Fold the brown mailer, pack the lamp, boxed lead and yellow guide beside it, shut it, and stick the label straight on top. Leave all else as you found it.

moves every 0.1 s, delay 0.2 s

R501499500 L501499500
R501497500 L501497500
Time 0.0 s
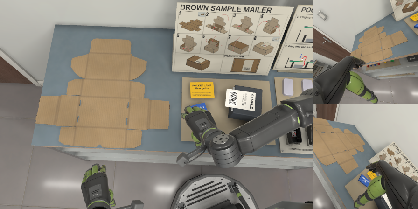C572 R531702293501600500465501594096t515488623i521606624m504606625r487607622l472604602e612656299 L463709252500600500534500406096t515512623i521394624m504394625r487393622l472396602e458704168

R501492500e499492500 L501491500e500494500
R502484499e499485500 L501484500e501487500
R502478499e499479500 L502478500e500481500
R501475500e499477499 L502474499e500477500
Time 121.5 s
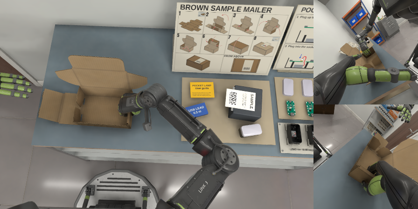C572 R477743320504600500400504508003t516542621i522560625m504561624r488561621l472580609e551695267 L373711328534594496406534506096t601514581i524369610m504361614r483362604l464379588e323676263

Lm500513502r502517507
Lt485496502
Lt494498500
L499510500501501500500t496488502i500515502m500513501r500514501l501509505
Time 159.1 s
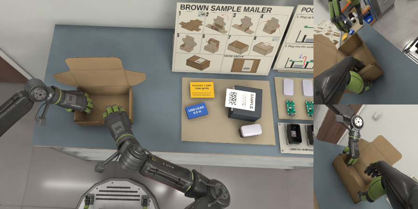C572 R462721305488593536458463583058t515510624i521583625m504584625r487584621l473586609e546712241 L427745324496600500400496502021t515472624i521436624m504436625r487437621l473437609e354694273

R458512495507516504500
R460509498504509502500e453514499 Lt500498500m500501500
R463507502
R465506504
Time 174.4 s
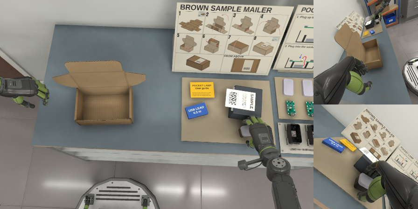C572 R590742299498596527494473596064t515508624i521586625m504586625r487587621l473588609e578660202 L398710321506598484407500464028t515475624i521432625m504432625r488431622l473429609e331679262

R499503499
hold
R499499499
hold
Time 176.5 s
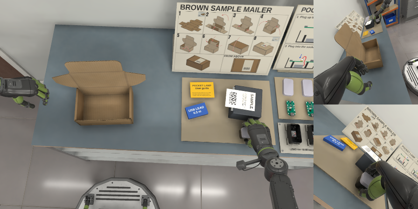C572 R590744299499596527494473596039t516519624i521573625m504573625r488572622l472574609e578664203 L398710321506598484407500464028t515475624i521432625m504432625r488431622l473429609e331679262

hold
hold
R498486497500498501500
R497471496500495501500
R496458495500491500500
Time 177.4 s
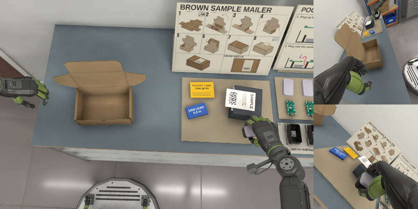C572 R587726298494596527477473593038t516519624i521572626m504572625r487572621l472574609e577662195 L398710321506598484407500464028t515475624i521432625m504432625r488431622l473429609e331679262

R455487509500481500500
R451493510499482500500
R449496510500482500500
R449497510500481500500
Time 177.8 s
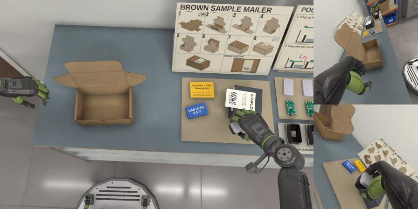C572 R571718301487597523452474584038t516519624i521572626m504572625r487572621l472574609e577661198 L398710322506598484407500464028t515475624i521432625m504432625r488431622l473429609e331679262

R449497510500481500500
R449497510500482500500
R450498510499482500500
R450497511500482500500e496492538 Le500500500
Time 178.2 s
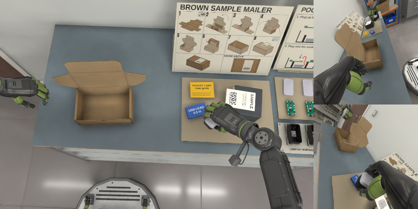C572 R548717305482597518430474567038t516519624i521572626m504572625r487572621l472574609e578660208 L398710322506598484407500464028t515475624i521432625m504432625r488431622l473429609e331679262

R450497511500482500500t499522495i499488497l501499500
R450496511500482499500
R449499510499482499500
R449498510500484500500e485494541
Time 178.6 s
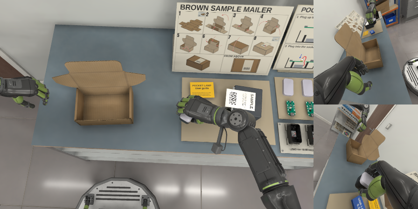C572 R526717310478597511414475545038t516519624i521572625m504572625r487572621l472574609e576657224 L398710322506598484407500464028t515475624i521432625m504432625r488431622l473429609e331679262

R449498509500487500500e483494539
R449498508500491500500e482497536
R448499506501493501500e481498533
R448499505501493501500e479504533
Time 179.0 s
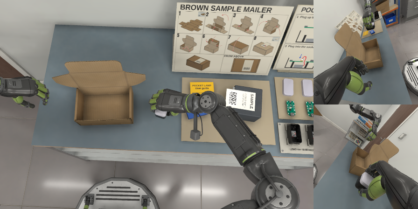C572 R503716315477597505406477524038t515519624i521572625m504572625r487572621l473574609e570654242 L398710322506598484407500464028t515475624i521432625m504432625r488431622l473429609e331679262

R448499506500493500500
R448499506500494500500
R448499506501493500500
R448499505501493500500e467502532
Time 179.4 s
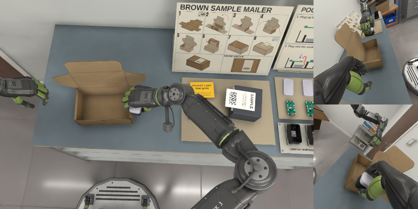C572 R480717318476597503404476514038t515519624i521572625m504572625r487572621l473574609e561655257 L398710321506598484407500464028t515475624i521432625m504432625r488431622l473429609e331679262

R448499506501494501500e465502530
R448500506500494501500e463509528
R450503505500494500500
R457510503501495500500
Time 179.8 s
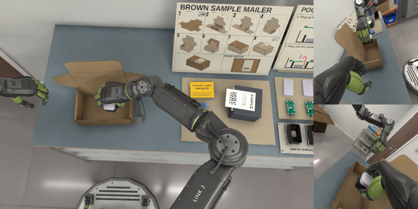C572 R457717321476597501403476504038t515519624i521572625m504572625r487572621l473574609e547656271 L398710322506598484407500464028t515475624i521432625m504432625r488431622l473429609e331678262

R466513502501496500500t499522495l499499500
R481510500
hold
hold
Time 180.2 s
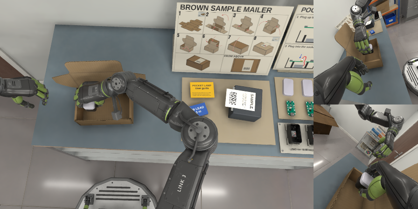C572 R439722322476597498403476497038t515519624i521572625m504572625r487572621l472574609e531661280 L398710322507598484407500464028t515475624i521432625m504432625r488431622l473429609e331679262

hold
hold
hold
R501499499
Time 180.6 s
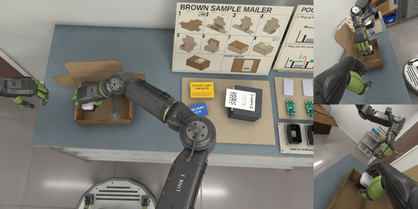C572 R439722322476597499403476497038t515519624i520572625m504572625r487572621l472574609e530662280 L398710321506598484407500464028t515475624i521432625m504432625r488431622l473429609e331679262

R502499499
hold
hold
hold
R501517498e498510500
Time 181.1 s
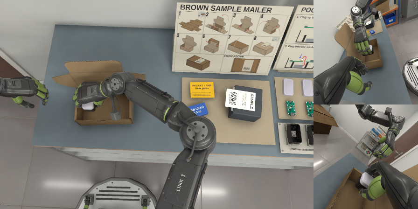C572 R439722322476597499403476497038t515519624i520572625m504572625r487572621l472574609e530662280 L398710322507598484407500464028t515475624i521432625m504432625r488431622l473429609e331679262

R501535498e495521500
R501542498e491527501
R501538500e492526499
R501531499e493521499
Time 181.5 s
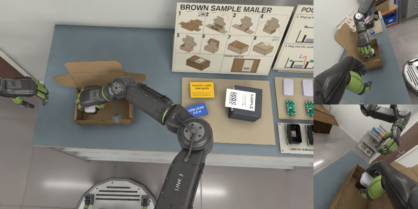C572 R439732322476597499403476497038t515519624i520572625m504572625r487572621l472574609e529667280 L398710321507598484407500464028t515475624i521432625m504432625r488431622l473429609e331679262

R501521498
R501510498
hold
hold
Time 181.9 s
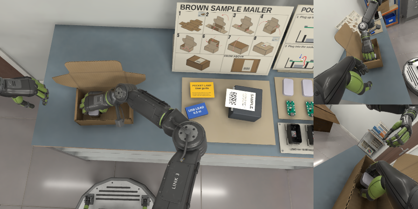C572 R439745322476597499403476497038t515519624i520572625m504572625r487572621l472574609e526676280 L398710322507598484407500464028t515475624i521432625m504432625r488431622l473429609e331679262

R499500499
R498501499
hold
hold
hold
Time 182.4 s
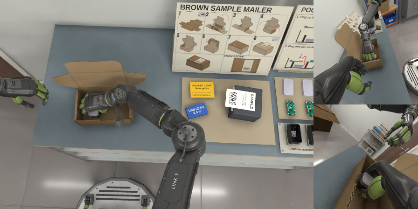C572 R438745322476597499403476497038t515519624i520572625m504572625r487572621l472574609e526676280 L398710322507598484407500464028t515475624i521432625m504432625r488431622l473429609e331679262

R501500499t499511498i500494499m500497499r500499500
R502500499t501500500i500499500m500499500r500499500l500499500
R502499499t500498500i500502500m500502500r500502500l500502500
R503497499t500496500i500504500m500505500r500505500l500505500
R502489499t500496500i500507500m500507500r500508500l500508500
R501479499t500497500
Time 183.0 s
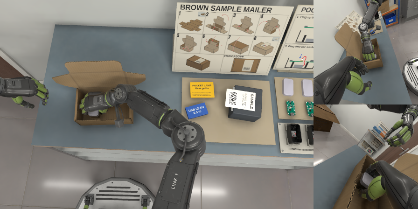C572 R438745322476597499403476497042t515516624i521574625m504573625r487573622l472575609e526676280 L398710322507598484407500464028t515475624i521432625m504432625r488431622l473429609e331679262

R501469499t500499500i500503500
R503463499t500501500e507476501
R505459499l501500500e508473500
R506461499r501500500e509477498
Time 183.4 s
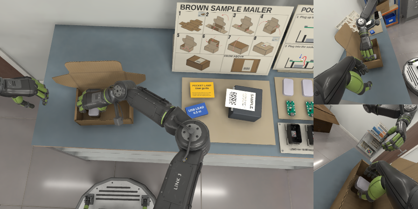C572 R439735322476597499403476497051t515513624i521579625m504579625r487580622l472582609e528672280 L398710322507598484407500464028t515475624i521432625m504432625r488431622l473429609e331679262

R504476499e504487499 Le500497501
R502492499
R501498500
hold
